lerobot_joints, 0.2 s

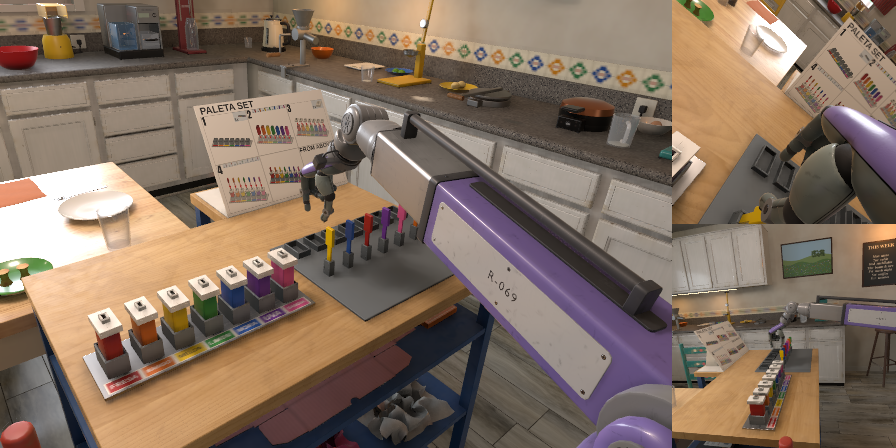R joints 14 98 137 11 -62 -18, 756 -129 158, 0 0 -100, 100 3 0, 21, tips 15 20 122, 15 74 123, 6 36 87, -9 32 78, -18 32 70. Torso joints 636. Base. Camera 39 409 589, 68 -57 -46, -62 -78 4
{"j1.pos": 14.0, "j2.pos": 97.7, "j3.pos": 137.0, "j4.pos": 10.7, "j5.pos": -61.9, "j6.pos": -17.5, "grip.pos": 22, "thumb_x.pos": 15.1, "thumb_y.pos": 19.7, "thumb_z.pos": 122.1, "index_x.pos": 15.1, "index_y.pos": 74.4, "index_z.pos": 122.7, "middle_x.pos": 6.2, "middle_y.pos": 36.2, "middle_z.pos": 86.5, "ring_x.pos": -8.9, "ring_y.pos": 31.8, "ring_z.pos": 78.5, "little_x.pos": -18.0, "little_y.pos": 32.1, "little_z.pos": 70.0, "t1.pos": 636.4, "forward.pos": 0.0, "left.pos": 0.0, "turn_left.pos": 0.0}

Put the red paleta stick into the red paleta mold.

{"j1.pos": 19.3, "j2.pos": 97.7, "j3.pos": 146.3, "j4.pos": 13.9, "j5.pos": -63.1, "j6.pos": -23.3, "grip.pos": 23, "thumb_x.pos": 15.1, "thumb_y.pos": 17.4, "thumb_z.pos": 122.1, "index_x.pos": 15.1, "index_y.pos": 72.4, "index_z.pos": 122.7, "middle_x.pos": 6.1, "middle_y.pos": 36.3, "middle_z.pos": 86.7, "ring_x.pos": -8.9, "ring_y.pos": 31.6, "ring_z.pos": 77.7, "little_x.pos": -17.5, "little_y.pos": 32.6, "little_z.pos": 70.5, "t1.pos": 636.5, "forward.pos": 0.0, "left.pos": 0.1, "turn_left.pos": 0.0}
